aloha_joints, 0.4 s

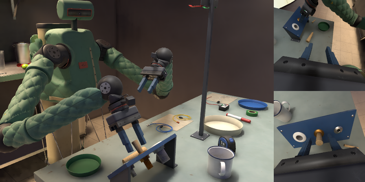R joints 35 53 -14 104 -135 90 28, 837 -557 119, 56 -11 -82, -18 -98 1, 55. L joints 60 5 -48 98 -102 79 -25, 718 -275 222, -6 -79 -61, -99 14 -7, 45. Torso joints 525. Camera 1184 -1161 501, -48 84 -27, 87 50 0
[1.054, 0.094, -0.837, 1.710, -1.782, 1.371, -0.443, 0.41, 0.616, 0.922, -0.247, 1.807, -2.359, 1.569, 0.482, 0.50, 0.525]

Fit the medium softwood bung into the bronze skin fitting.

[1.054, 0.094, -0.837, 1.710, -1.782, 1.371, -0.442, 0.41, 0.528, 0.992, -0.134, 1.983, -2.343, 1.560, 0.553, 0.50, 0.525]
